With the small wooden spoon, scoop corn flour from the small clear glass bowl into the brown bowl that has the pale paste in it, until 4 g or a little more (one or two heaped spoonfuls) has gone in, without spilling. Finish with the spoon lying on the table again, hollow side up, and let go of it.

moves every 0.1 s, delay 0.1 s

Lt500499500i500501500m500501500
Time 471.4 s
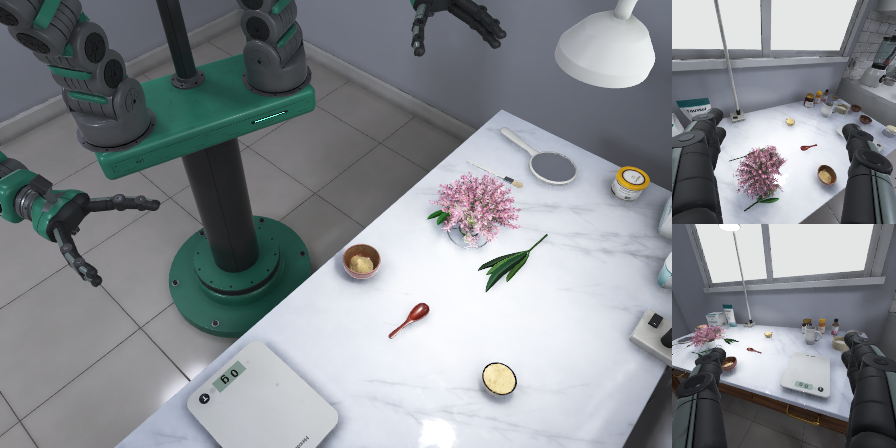C550 R421658375592507462462501408126t500425646i512574647m488574647e339596423 L556622453530529409405496468126t500575645i512426647m488426647e509578569

R502500499501499501500t500506500i500494500m500494500 L500502498t500494500i500506500m500506500
R505500498503498502500t500512500i500489500m500489500 L500504496501501500500t500488500i500512500m500512500
R511501496506497504500i500489500m500489500 L499508492503502499500t500488500i500512500m500512500
R517503495509495507500t500510499i500490499m500490499 L499513488504503499500t500490500i500511500m500511500
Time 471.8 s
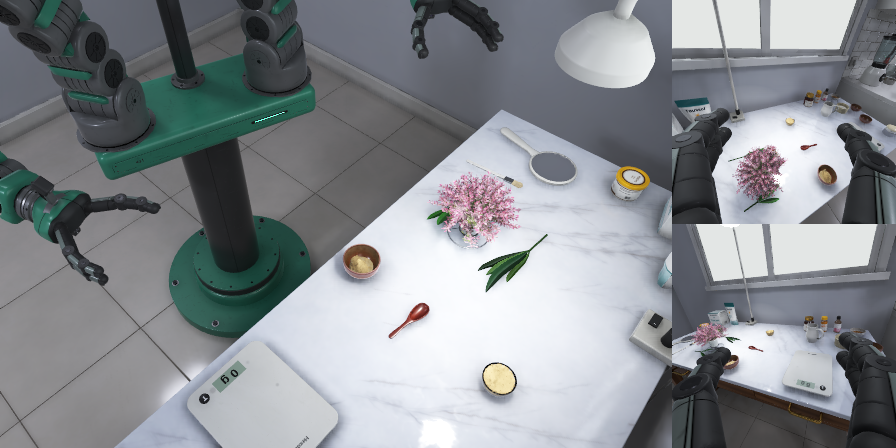C550 R422658374593510464464503407115t500433646i512565647m488565647e340595423 L556623452529530409405496469115t500567646i512435647m488435647e510578568

R522504494512494509500t500507500i500489500m500489500 L500517483505504499500t500493500i500511500m500511500
R525505494514494510500t500506500i500489500m500489500 L500521478506505498500t500495500i500511500m500511500
R527504494515495510500t500505500i500488500m500488500 L500524475507505497500t500495500i500511500m500511500
R529505496516497509500t500506500i500489500m500489500 L500525475507506497500t500494500i500511500m500511500
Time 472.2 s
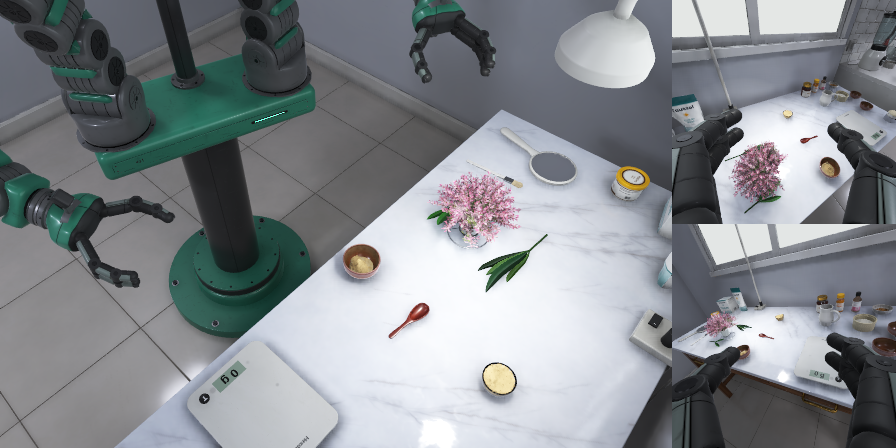C550 R432660372593528476471516406094t500442646i512553647m488553647e354588420 L556631444524537410403501475093t500558646i512448647m488448647e515577560

R529506498517499508500t500507500i500489500m500489500 L500525474507506498500t500493500i500511500m500511500
R530507499518501508500t500508500i500488500m500488500 L500526473508506498500t500492500i500511500m500511500
R530509500518502509500t500509500i500488500m500488500e546494500 L499526474508506498500t500491500i500512500m500512500
R530509499517504509500t500509500i500488500m500488500e547496501 L500527474508505497500t500491500i500512500m500512500
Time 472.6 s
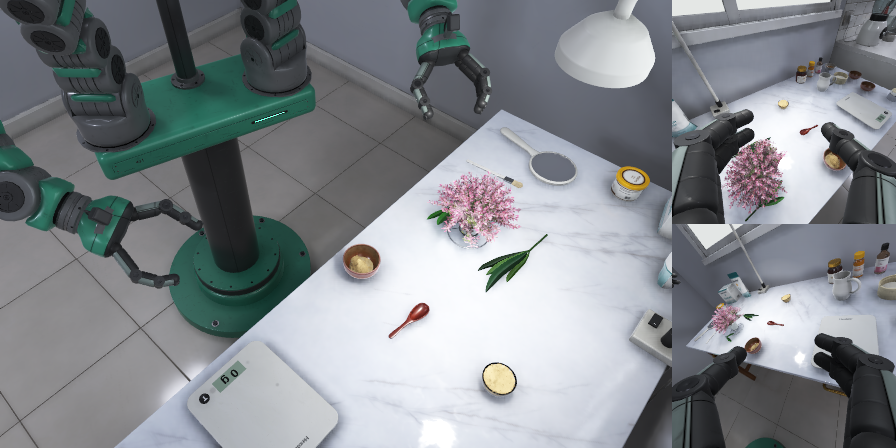C550 R446664371588547488468538413069t500452646i512538647m488538647e378582419 L555644431516548413401507486069t500548646i512462647m488462647e523576540

R531510500516505509500t500509500i500495500m500495500 L501527473507505497500t500491500i500506500m500506500
R532511501515507509500t500509500i500495500m500495500 L500526473507506498500t500491500i500506500m500506500
R532512501514509510500t500511500 L499527474508506498500t500489500i500504500m500504500
R532512500513510510500t500503499i500496499m500496499 L500526474508506497500i500501500m500501500
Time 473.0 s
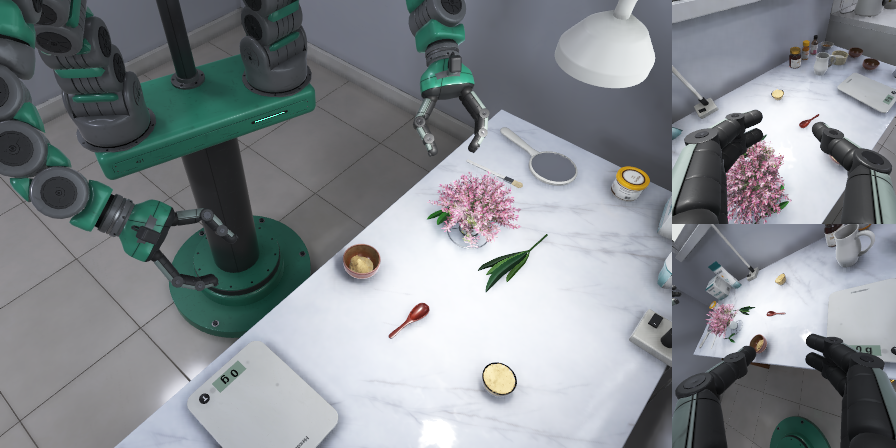C550 R458669371580559492457550425053t500461646i512531647m488531647e392582420 L555654421511556418401511494052t500539646i512469647m488469647e526577526

R533513501512511509500t500510498i500490498m500490498 L501525474507506497500t500493499i500507499m500507499
R534515502511513510500t500504500i500500499m500500499 L499527473507506498500t500497500i500501500m500501500
R534516502510515510500t500507499i500497499m500497499 L500526473507505498500t500496499i500503499m500503499
R534515503508516508500t500500501i500505501m500505501 L501526473508505497500t500498500i500499500m500499500
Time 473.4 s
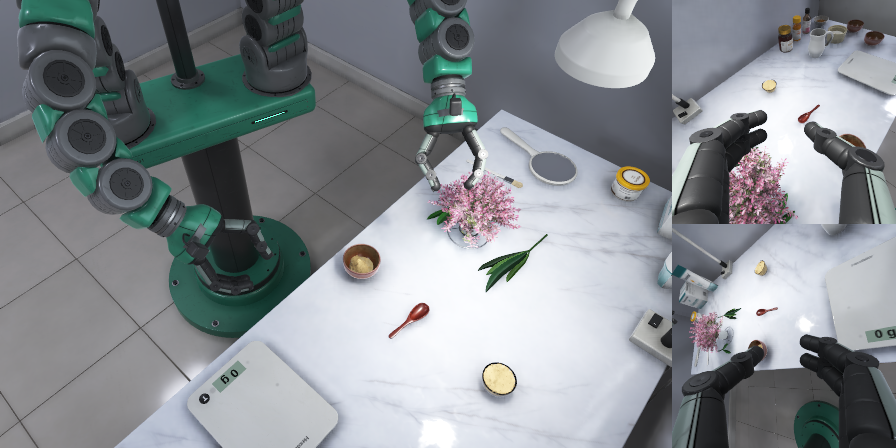C550 R472675372569572491437553443040t500469645i512526646m488526646e410583424 L555665410505564424401514505041t500531646i512474647m488474647e526579506

R534517503506517507500i500503501m500503501e544512522 L500527474508506497500t500498500i500499500m500499500e494512452
R534518503504518507500 L499525474507506497500e494514455
R535519504502518505500 L500527474507506498500
R535518503501519504500 L499527474507506498500
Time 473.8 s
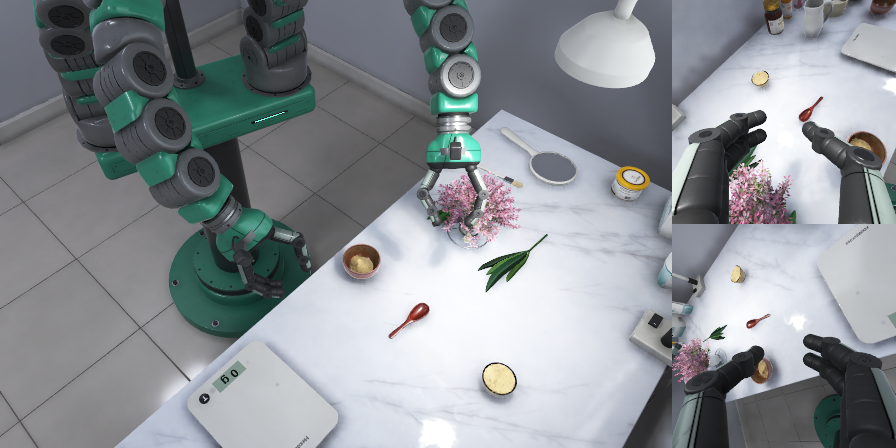C550 R486682373558580482420550465043t500469646i512529646m488529646e429588433 L555677399502573432403517515039t500529646i512473646m488473646e524584486

R534517504499520502500 L500527475507506498500
R534517504497520500500 L501529478506505497500
R533516504495519498500 L500530480506505497500
R533515504494519497500 L499534484506505498500
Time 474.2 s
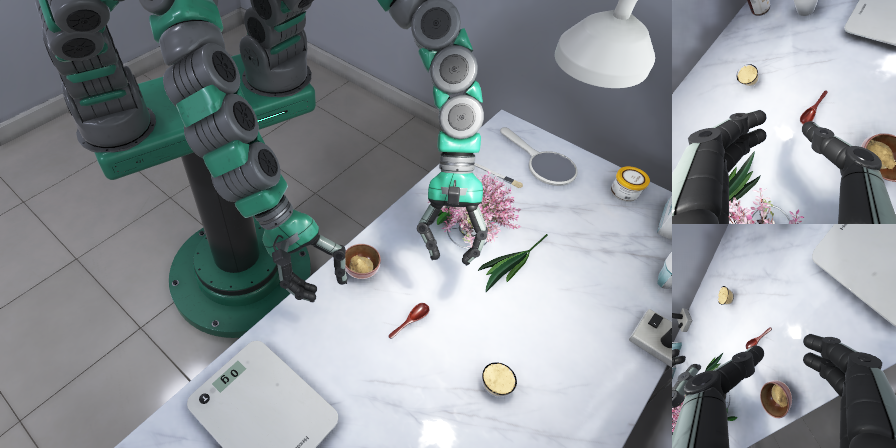C550 R500690374548580466413548488043t500469646i512529647m488529647e444595443 L555689388499580440405518526039t500529646i512473647m488473647e524593469

R531515505494518495500 L499532487505505498500
R530515505493518494500e529525527 L500533489505504499500
R524512505494515494500e523523523 L501526492503502499500
R518507504495509494500e516515516 L500516495501502499500
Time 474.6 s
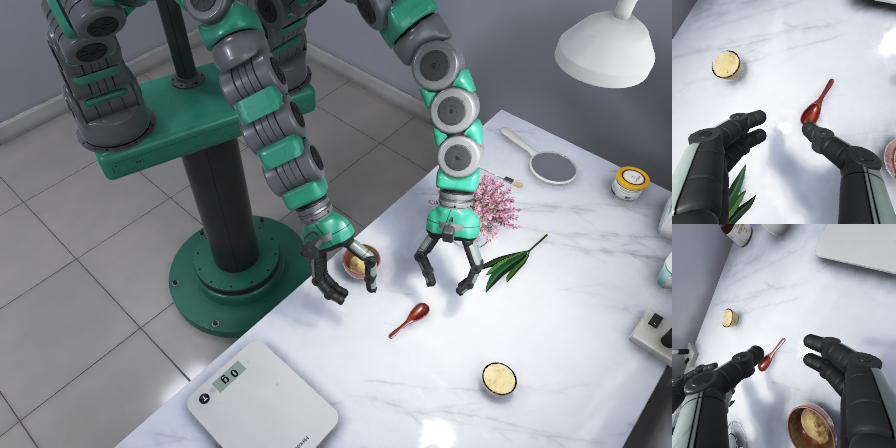C550 R514696376543574447416553506043t500469646i512529647m488529647e457605454 L555704383496585447407517533039t500529646i512473647m488473647e526604460

R513502501495506494500e510502502 L500509497501501499500
R510505502496506496500e508496493 L500507498
R509507503497506497500e509500495 L500507498501501500500
R511507503496507495500e512510506 L500508498501501500500
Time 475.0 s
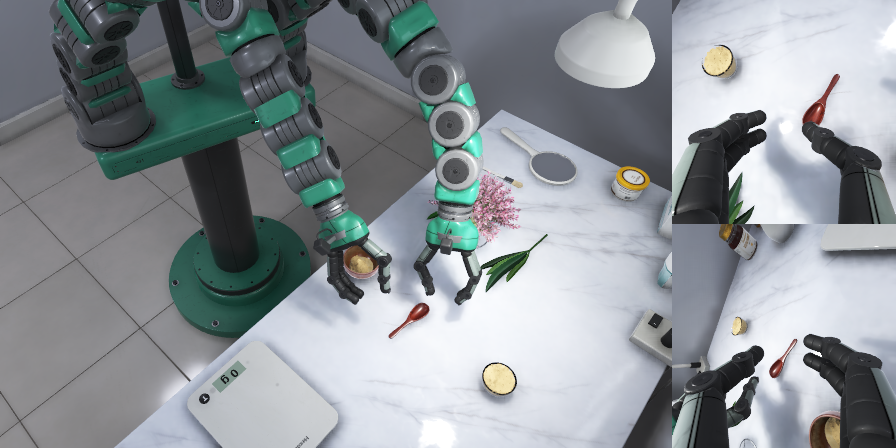C550 R519699377542567439421560512043t500469646i512529647m488529647e463608456 L555708382496586449408517535039t500529646i512473647m488473647e527609456

R518506504494509492500e518522518 L500508498501501499500
R524509507493511489500e522529523 L500507499501501499500
R523509507492511488500e522530520 L500504499
R520508507492509489500
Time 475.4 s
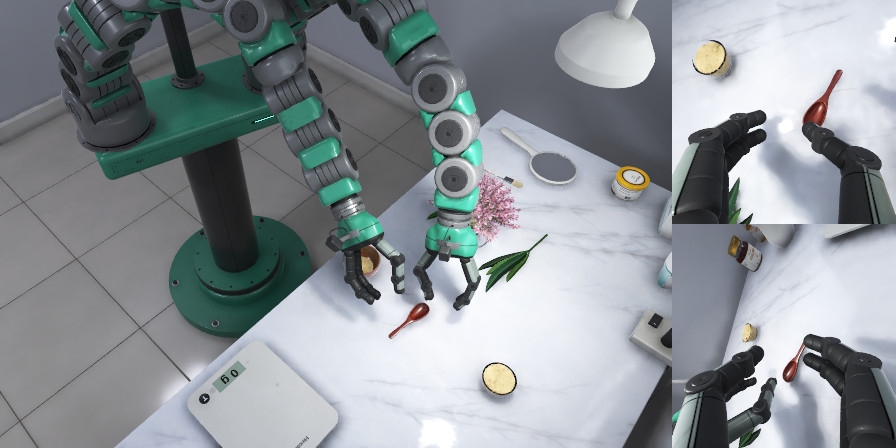C550 R527701379541557429431570516043t500469646i512529647m488529647e469615461 L555711381496587450409517537039t500529646i512473647m488473647e527611455

R514505505494506492500 L500500500
R508504503496504495500
hold
R501500500
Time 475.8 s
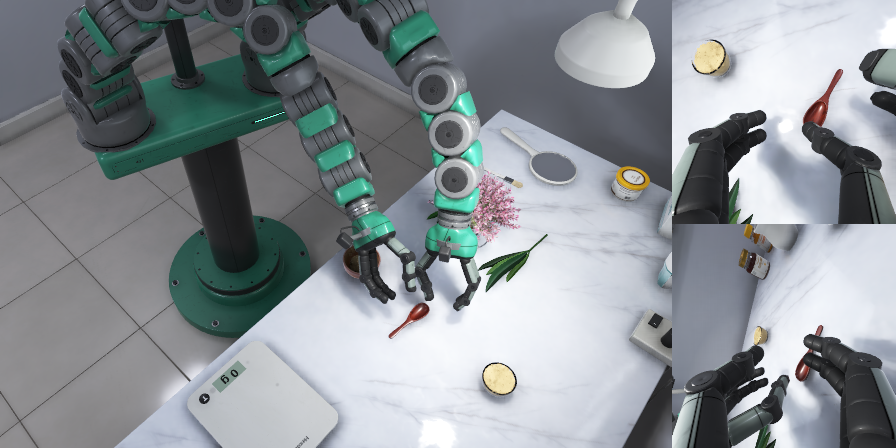C550 R532703380540547421440578516043t500469646i512529647m488529647e474623466 L555711381496587450409517537039t500529646i512473647m488473647e527611455

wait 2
Rt500514500i500503500m500503500
Rt500518497
Rt500519496i500503500m500503500
Rt500519494
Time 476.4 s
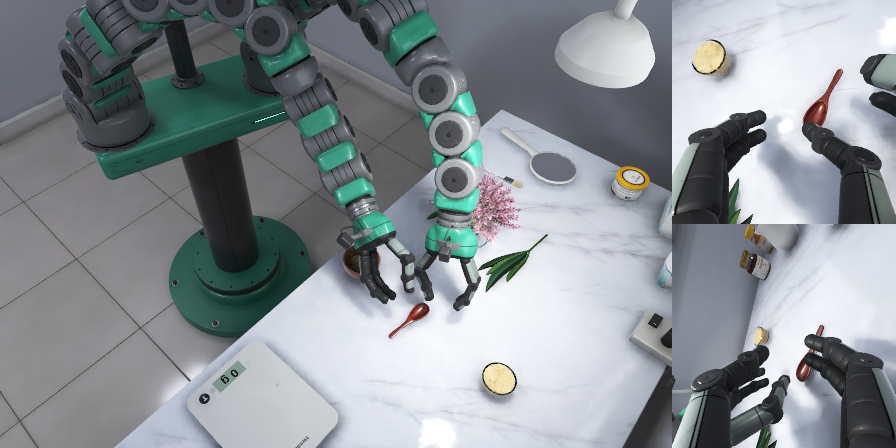C550 R532703380540547421440578516035t500479645i512531647m488531647e475624466 L555711381496587450409517537039t500529646i512473647m488473647e527611455

Rt500517495
Rt500515495
hold
hold
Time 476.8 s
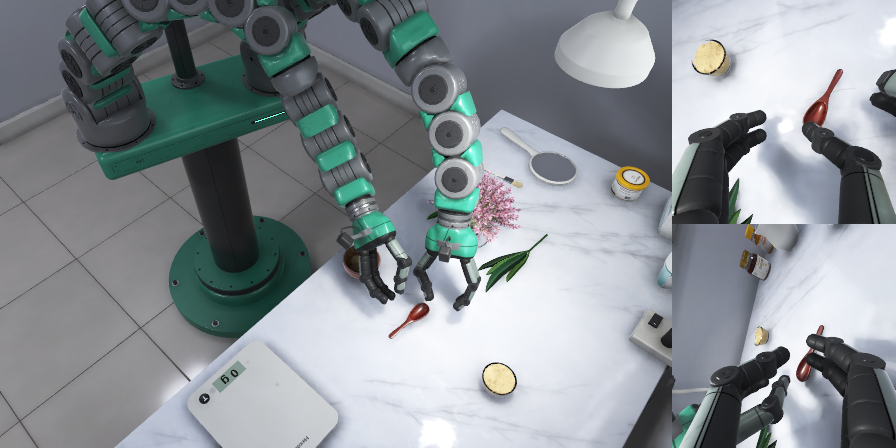C550 R532703380540547421440578516014t500501639i512532647m488532647e475624466 L555711381496587450409517537039t500529646i512473647m488473647e527611455

hold
R500501499t500501500 L500502500
R501503499 L500505500
R501504498 L500508500
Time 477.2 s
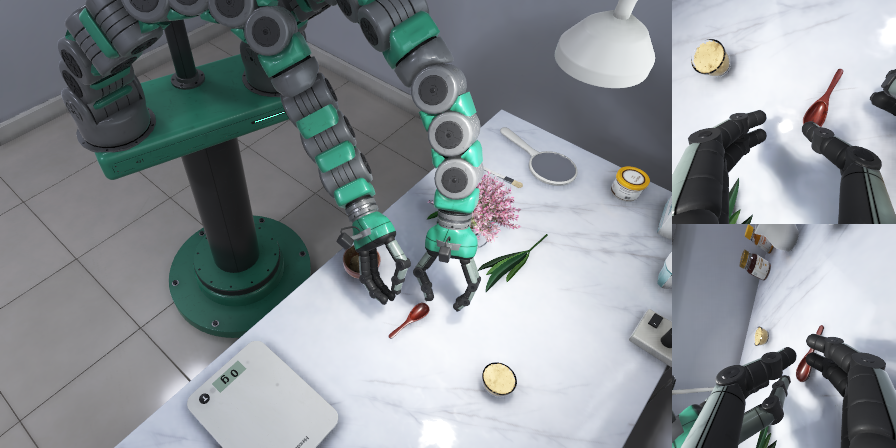C550 R532704380540547421440578516011t500504638i512532647m488532647e475624466 L555712381496587450409517537039t500529646i512473647m488473647e528612455

R501504497 L500510500
R501504497 L499511500
R501504498 L499510500
R501505498 L499508500
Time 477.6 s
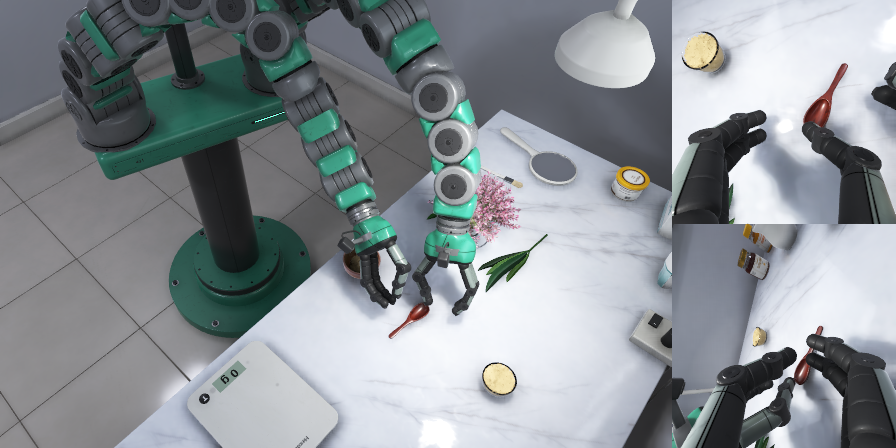C550 R532705379540547421440578516011t500505638i512532647m488532647e475625465 L555716381496586450409517537039t500529646i512473647m488473647e528614454

R501505498 L500506500
R501505498 L500504500
R501505498 L500503500
R501504498 L499503500
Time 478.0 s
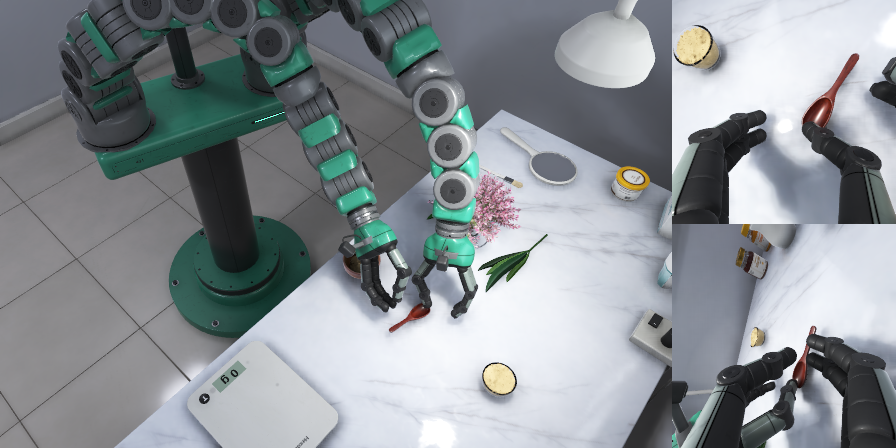C550 R533707378540547421440578516011t500505638i512532647m488532647e476627464 L555718381496587450409517537039t500529646i512473647m488473647e529615454

R501503499
R500502499 L500501500
Lt500501500
hold
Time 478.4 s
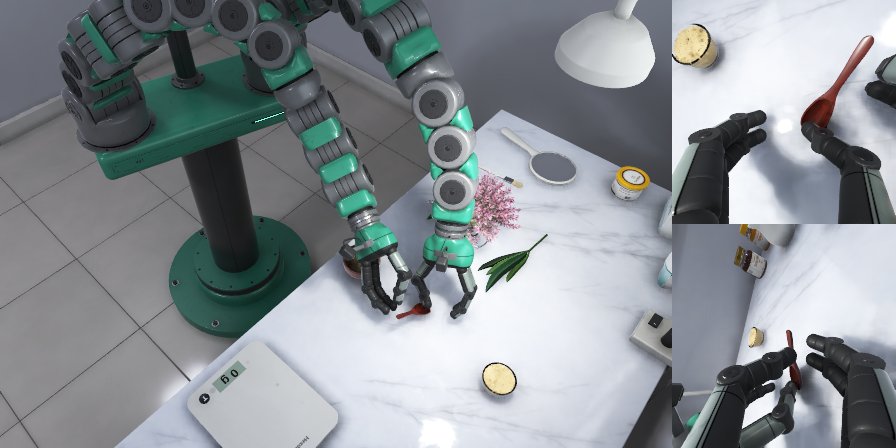C550 R533708378540547421440578516011t500505638i512532647m488532647e476628463 L555718381496587450409517537038t500528645i512473647m488473647e529616454

hold
Lt500501500
R501500500t500499501 Lt500502500
R502500500499500502500
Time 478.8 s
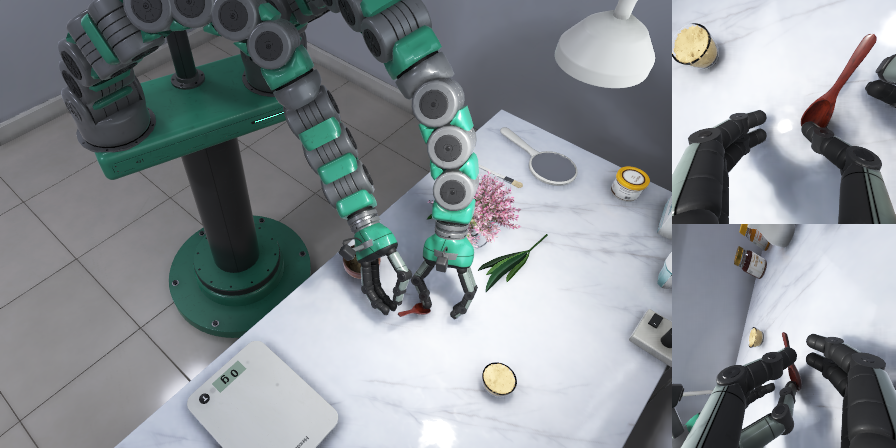C550 R533708377540547421440578516011t500505638i512532647m488532647e476628463 L555718381496587450409517537039t500528645i512473647m488473647e529616454

R504500500497501504500
R506499500494501507500
R507499499492500509500
R507500498493500508500 Lt500501501
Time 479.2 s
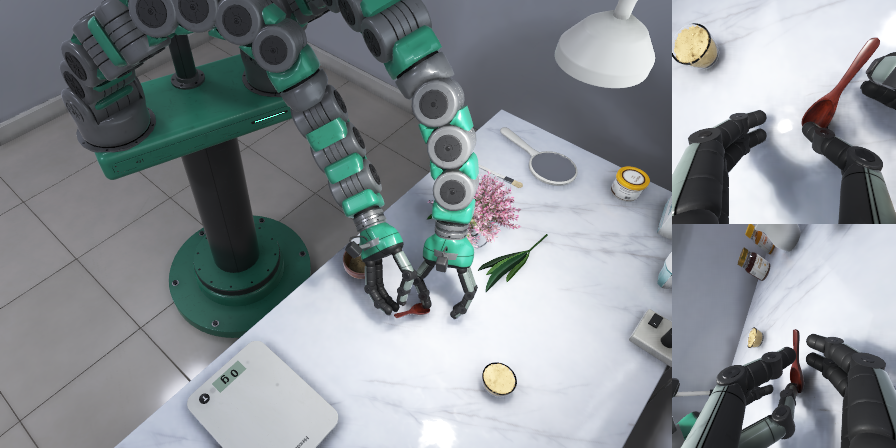C550 R535708377536545418434574512012t500504638i512532647m488532647e478628462 L555718381496587450409517537039t500529645i512473647m488473647e529616454

R505501496494501506500
R504502495496500504500
R504504494498500502500
R503503493
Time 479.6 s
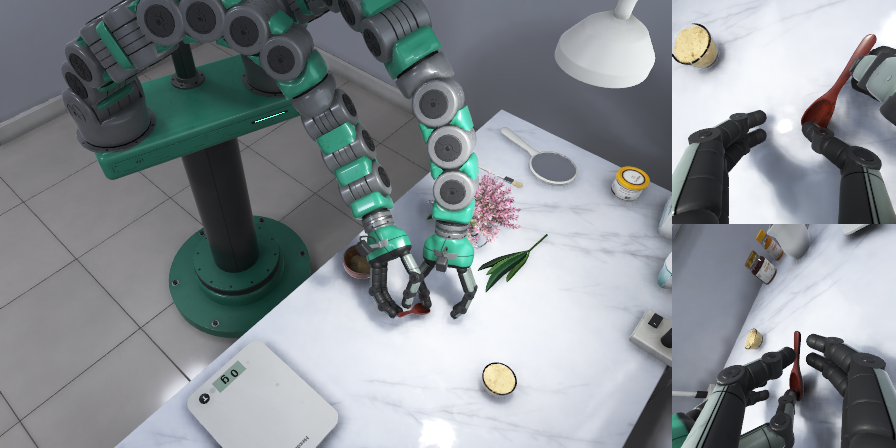C550 R537708375532542415428569507012t500504638i512532647m488532647e482631460 L555718381496587450409517537039t500529646i512473647m488473647e529616454

R502502495
R501501496
R501501497 Lt500502500
hold
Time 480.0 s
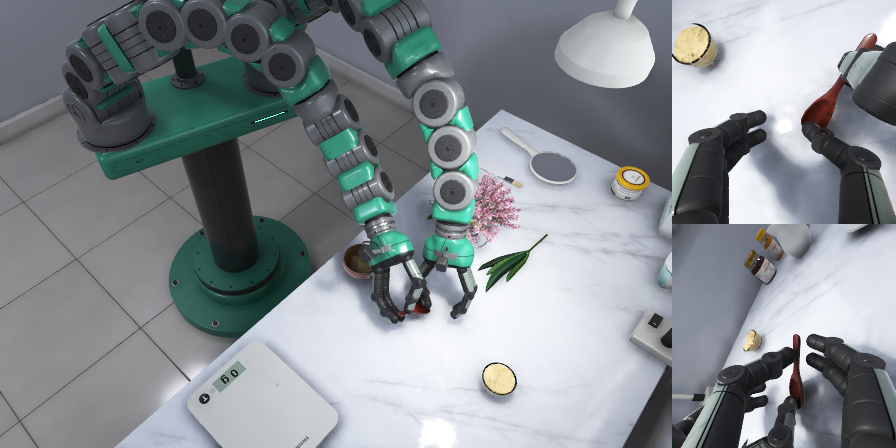C550 R538710373532542415428569507012t500504638i512532647m488532647e482632458 L555718381496587450409517537039t500529646i512473647m488473647e529616454

hold
hold
Ri500496501m500496501
Ri500497501m500497501
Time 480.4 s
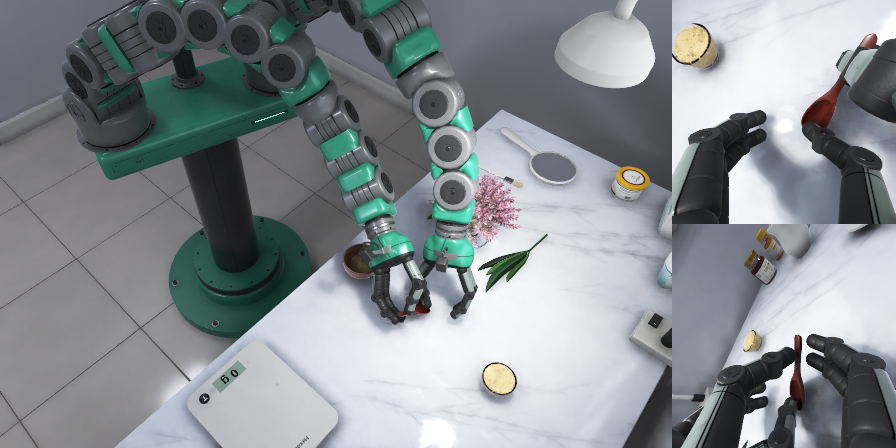C550 R538710373532542415428569507011t500504638i512532647m488532647e482633458 L555718381496587450409517537039t500529645i512473647m488473647e529616454

Ri500497501m500497501
Ri500496500m500496500
Ri500495500m500495500
Ri500495500m500495500
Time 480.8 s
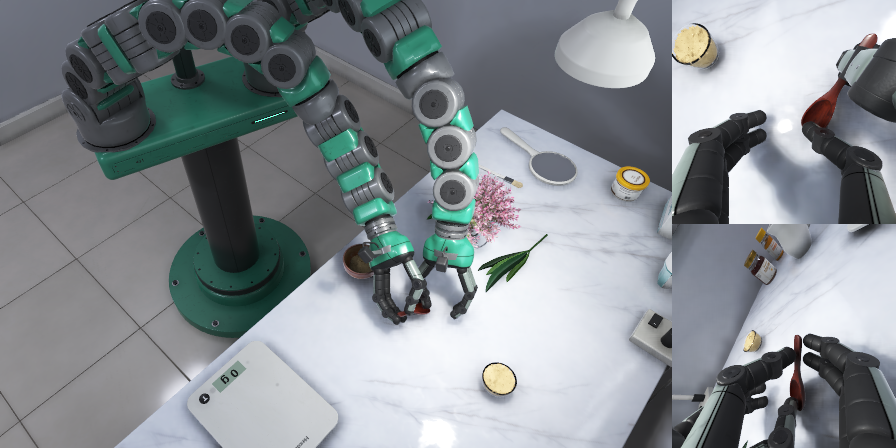C550 R538710373532542415428569507008t500504638i512528647m488528647e482633458 L555718381496587450409517537039t500529645i512473647m488473647e529616454

Ri500495500m500495500
Ri500495500m500495500
Ri500495499m500495499
Ri500495499m500495499
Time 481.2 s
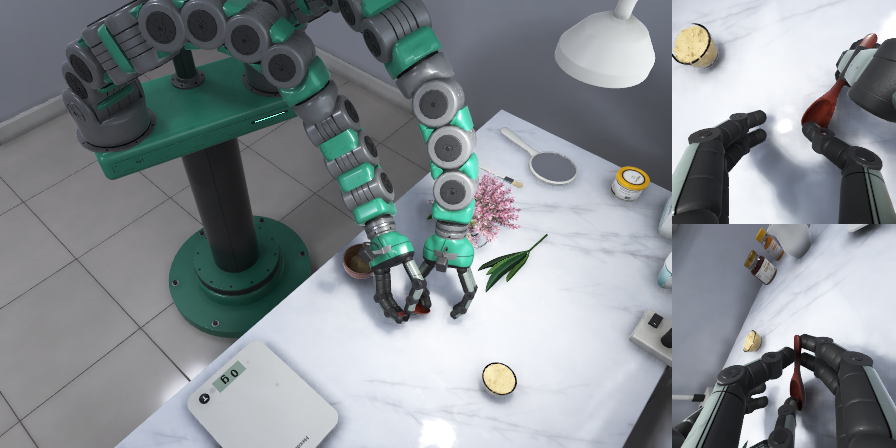C550 R538710373532542415428569507002t500504638i512523647m488523647e482633458 L555718381496587450409517537039t500529645i512473647m488473647e529616454

hold
Ri500495499m500495499
Rt500500501i500495499m500495499
Rm500495499 Lt500501501
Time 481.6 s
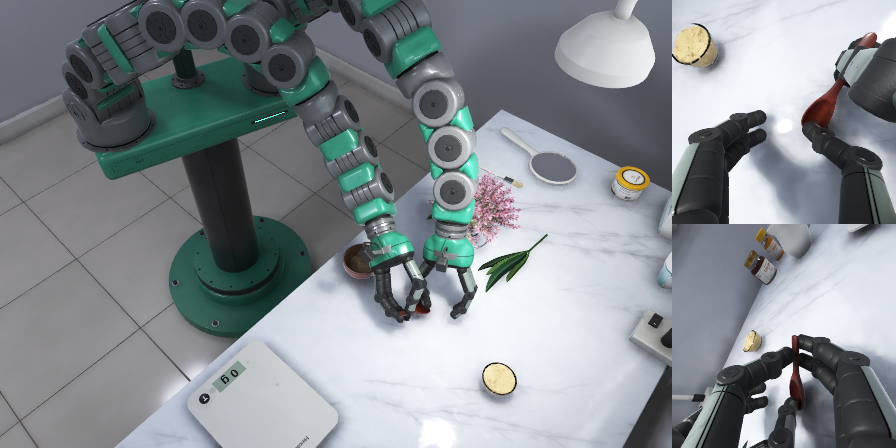C550 R538710373532542415428569507000t500503639i512519647m488520647e482633458 L555718381496587450409517537039t500529645i512473647m488473647e529616454

Rt500500501i500495499m500495499
Rt500501500m500494499
Rt500502499m500494498
L500499500
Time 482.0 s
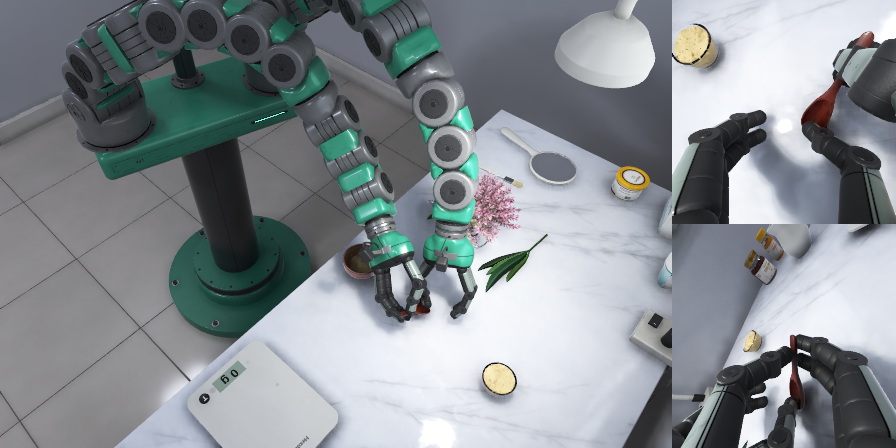C550 R538710373532542415428569507000t500502640i512518647m488518647e482633458 L555718381496587450409517537039t500529646i512473647m488473647e529616454

L500495500
L500487501
L501478502t500500499
L503468505500499501500
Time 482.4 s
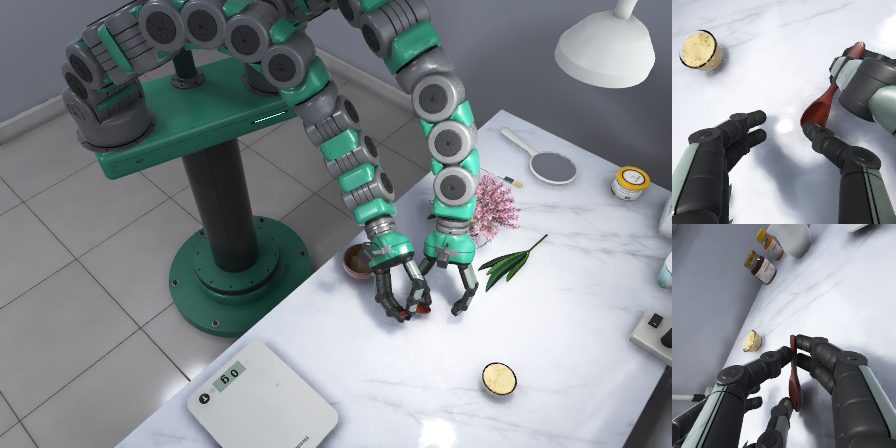C550 R538710373532542415428569507000t500502640i512518647m488518647e482633458 L555715381496586450409518537040t500530646i512473647m488473647e528614454

L505460507500498501500t500499499
L511455508500496500500
R500499500 L517454509501495500500
R500496500499499501500 L521455510501493500500
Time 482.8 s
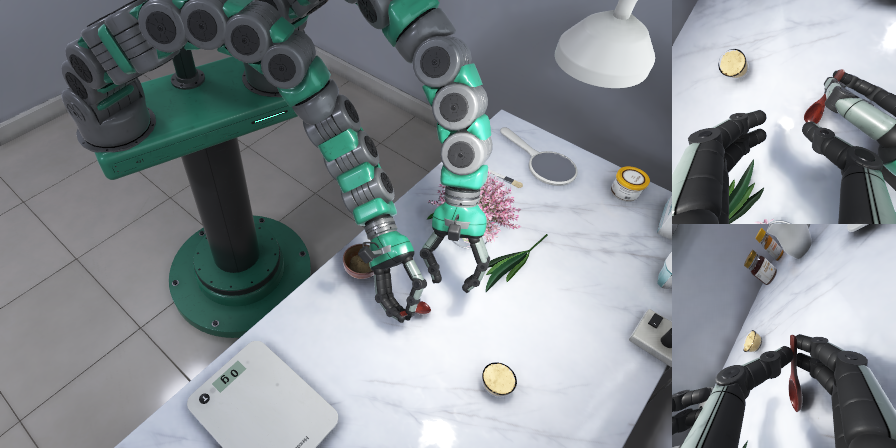C550 R538710373532542415428569507000t500502640i512518647m488518647e482633458 L559695385499587450407517532039t500529645i512473647m488473647e526600461

R500493500498497502500 L524456511500492500500
R501487499495495503500 L522460516500492500500
R503483497493494504500 L518467524500492500500
R509482493491492505500 L512474533500492500500
